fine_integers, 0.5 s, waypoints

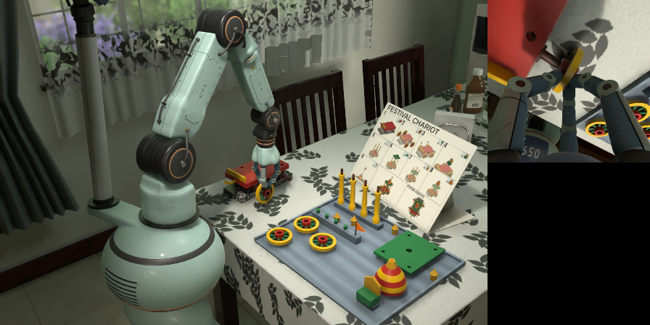R 381 -38 87, 0 5 -100, -18 -98 -5, 6, tips 0 -18 147, 6 4 145, -6 4 146. Base. Camera -853 -871 961, 71 53 -47, 57 -82 -6
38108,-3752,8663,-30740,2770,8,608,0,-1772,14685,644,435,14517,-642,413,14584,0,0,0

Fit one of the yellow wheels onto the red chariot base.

38337,-2872,8684,-30724,2771,1,0,0,-1064,14403,226,140,14327,-145,93,14276,1,-2,0
